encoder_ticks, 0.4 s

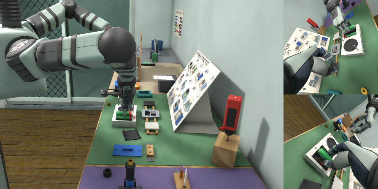R joints 119 57 42 127 25 3 -87, 414 -159 55, 1 0 -100, 52 86 0, 13, tips 13 27 104, 20 53 105, 6 53 105, -8 35 47. L joints 120 18 44 89 12 -28 -79, 528 11 126, 0 0 -100, -20 98 0, 20, tips 12 -23 105, 20 -55 106, 5 -56 105, -9 -34 56. Torso joints 714. Base. Camera -9 -966 495, 49 79 -36, 85 -52 3
3406,2693,2526,3488,2337,2086,1056,13,13,27,104,20,53,105,6,53,105,-8,35,47,3413,2248,2552,3063,2187,1731,1152,20,12,-23,105,20,-55,106,5,-56,105,-9,-34,56,714,0,0,2048

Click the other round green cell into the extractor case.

3366,2695,2540,3476,2330,2095,1023,0,14,40,100,19,46,103,5,47,102,-8,35,48,3410,2248,2551,3063,2186,1733,1151,20,12,-23,104,20,-56,105,5,-56,105,-9,-34,56,715,0,0,2048
